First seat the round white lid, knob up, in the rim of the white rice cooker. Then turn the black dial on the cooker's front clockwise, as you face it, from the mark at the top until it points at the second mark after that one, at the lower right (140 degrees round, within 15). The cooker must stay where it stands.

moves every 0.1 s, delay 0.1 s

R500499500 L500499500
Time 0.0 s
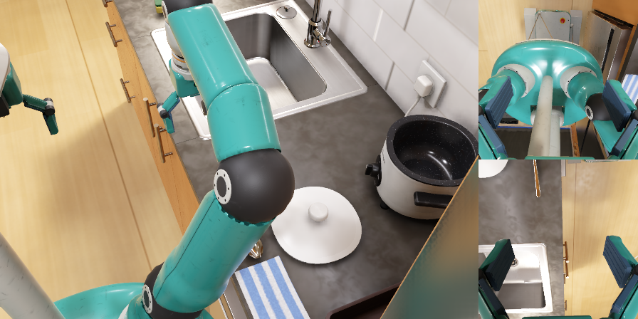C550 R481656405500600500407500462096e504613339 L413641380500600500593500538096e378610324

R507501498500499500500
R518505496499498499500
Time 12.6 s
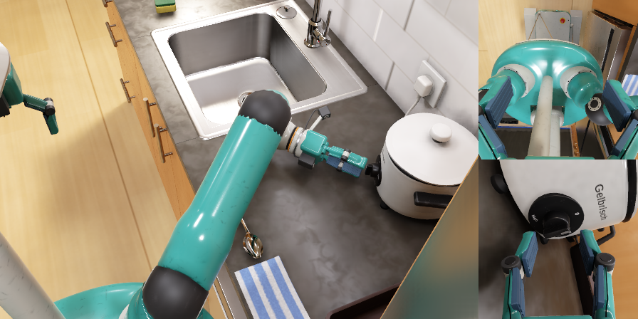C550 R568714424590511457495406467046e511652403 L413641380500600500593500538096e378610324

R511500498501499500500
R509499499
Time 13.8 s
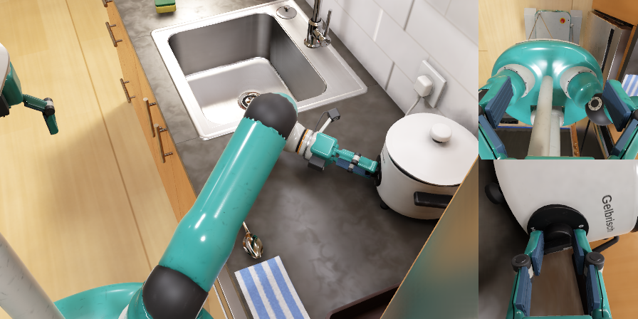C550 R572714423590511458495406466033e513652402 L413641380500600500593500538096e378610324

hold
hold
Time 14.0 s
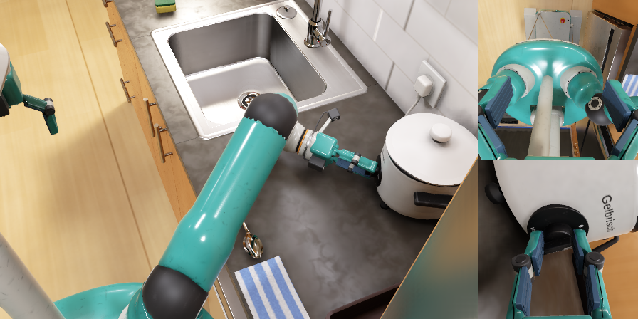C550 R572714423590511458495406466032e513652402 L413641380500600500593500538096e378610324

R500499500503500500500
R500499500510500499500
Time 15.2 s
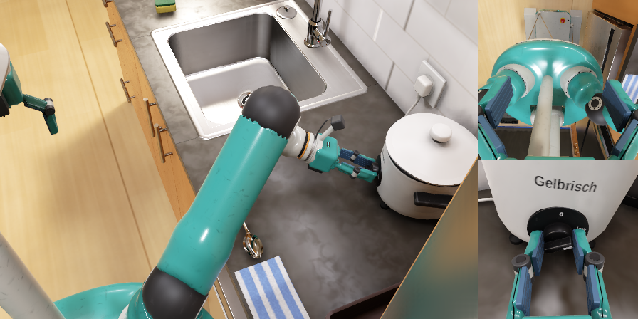C550 R571714423594531484486490401032e512638391 L413641380500600500593500538096e378610324

R500499497534500496500
R500499497534500496500
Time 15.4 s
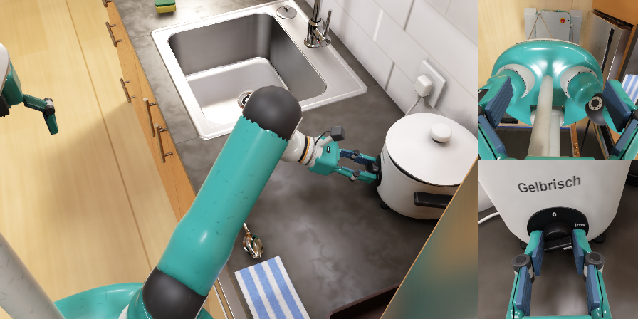C550 R571714422595530491486515402032e512636389 L413641380500600500593500538096e378610324

R500499497533500496500
R500499497533500496500
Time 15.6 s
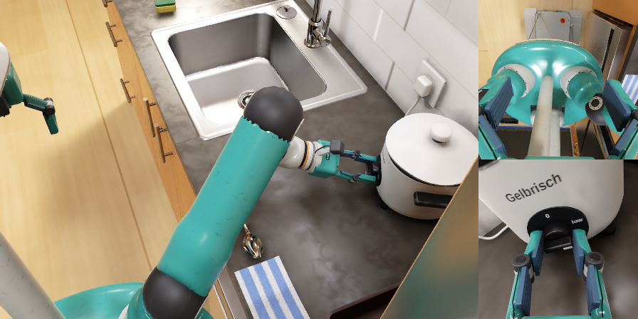C550 R571714422596528499487541409032e513635387 L413641380500600500593500538096e378610324

R500499497533500495500
R500500497533501495500
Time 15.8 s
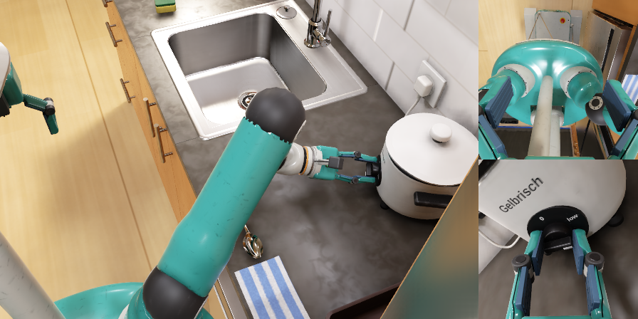C550 R571714422597525506489562423032e513635386 L413641380500600500593500538096e378610324

R500500497531501496500
R500500497526500496500
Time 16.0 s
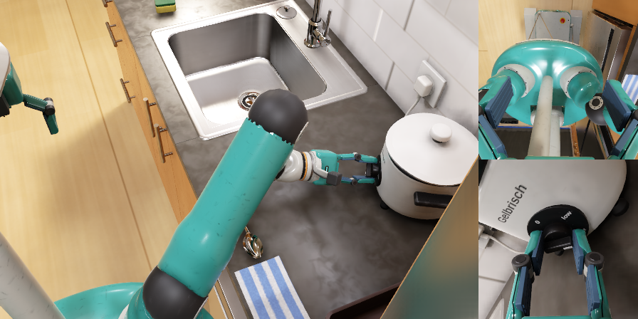C550 R571714422598519511491580440032e515636387 L413641380500600500593500538096e378610324

R500500497520501497500
R500500497514501498500
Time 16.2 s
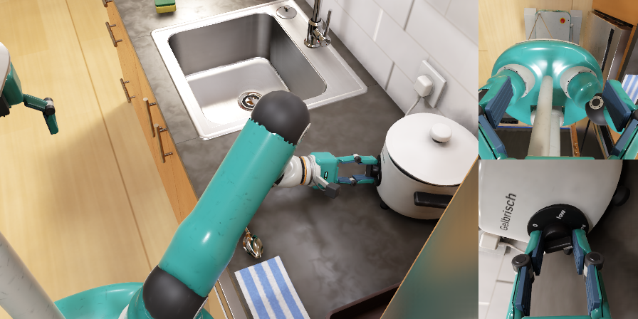C550 R571714422598514515494590456032e516638388 L413641380500600500593500538096e378610324

R500500497508501499500
R500500497503501499500
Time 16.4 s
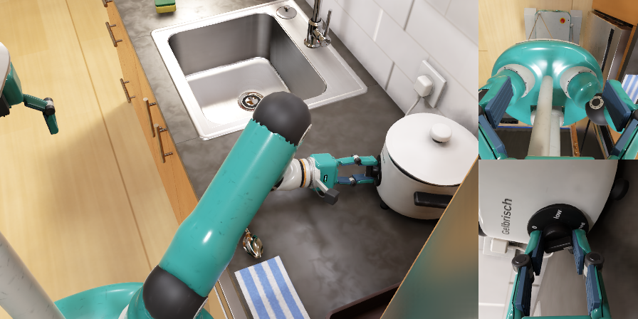C550 R571714422598511516495593465032e516639389 L413641380500600500593500538096e378610324

hold
hold
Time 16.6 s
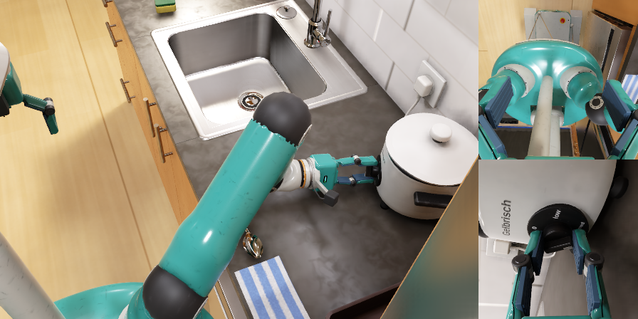C550 R571714422598511516495594467032e517639389 L413641380500600500593500538096e378610324

R500499499500500500500
hold
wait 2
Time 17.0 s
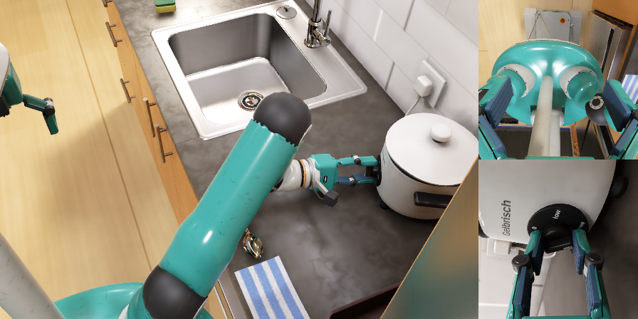C550 R571714422598511516495594467032e517639389 L413641380500600500593500538096e378610324

R500499500500500500500
hold
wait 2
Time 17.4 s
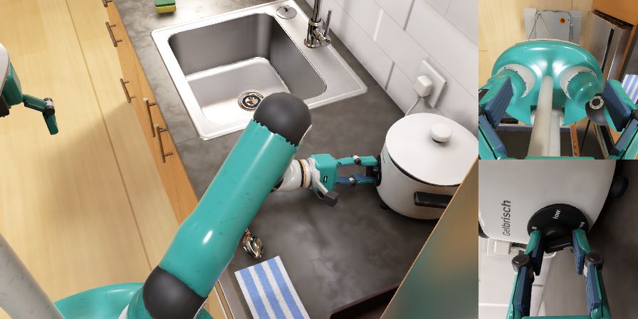C550 R571714422598511516495594467032e517639389 L413641380500600500593500538096e378610324

hold
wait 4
R500499500500500500516
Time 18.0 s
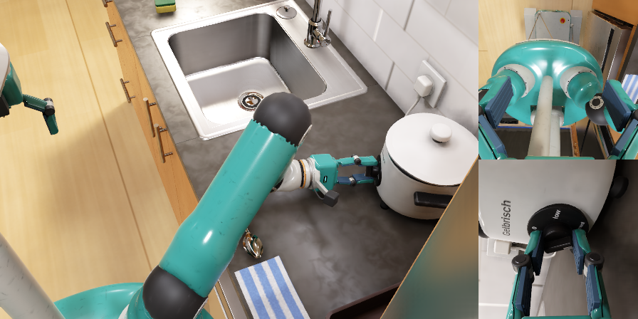C550 R571714422598511516495594467032e517639389 L413641380500600500593500538096e378610324

hold
hold
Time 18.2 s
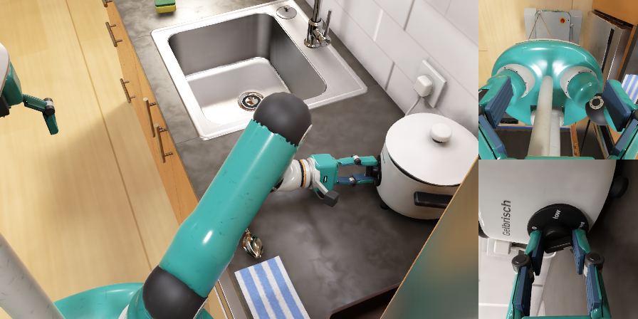C550 R571714422598511516495594467035e517639389 L413641380500600500593500538096e378610324

hold
hold
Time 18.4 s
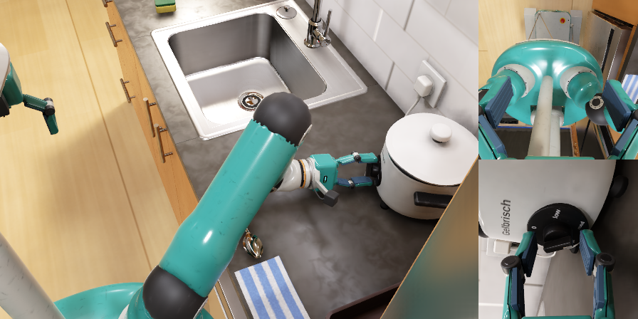C550 R571714422598511516495594467049e517639389 L413641380500600500593500538096e378610324

hold
R497498498
R490498496499501500500
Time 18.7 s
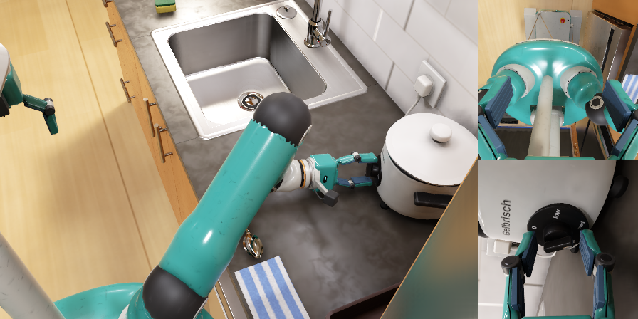C550 R571714422598511516495594467049e517639389 L413641380500600500593500538096e378610324

R481495495
R472491495
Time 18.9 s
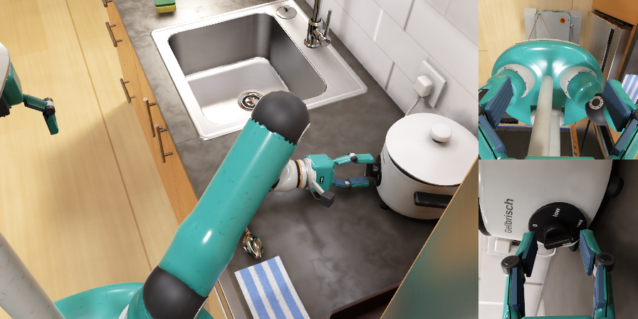C550 R568713421598511515495594466049e516639389 L413641380500600500593500538096e378610324

R468485496
R468480497
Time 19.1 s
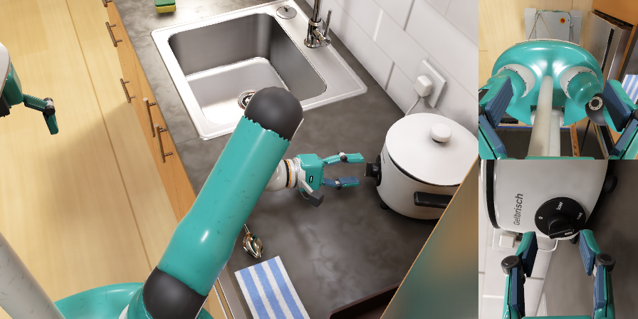C550 R561711420598511515495594466049e513637389 L413641380500600500593500538096e378610324

R473478499
R481481500
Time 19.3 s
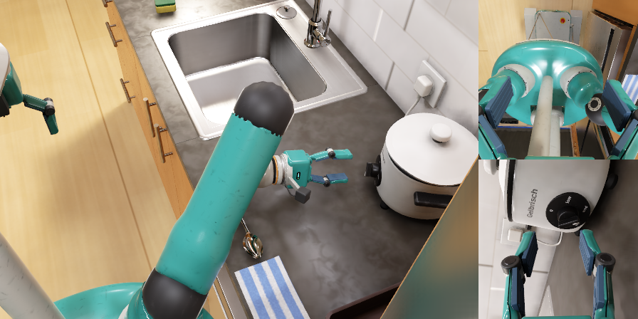C550 R555707420598511515495594466049e509633389 L413641380500600500593500538096e378610324

R489487500
R496493500
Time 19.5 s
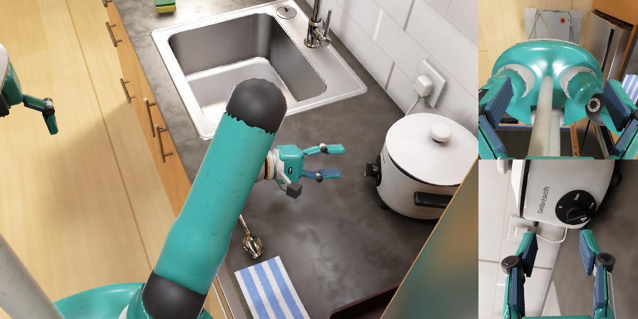C550 R551703420598511515495594466049e506630387 L413641380500600500593500538096e378610324

hold
hold
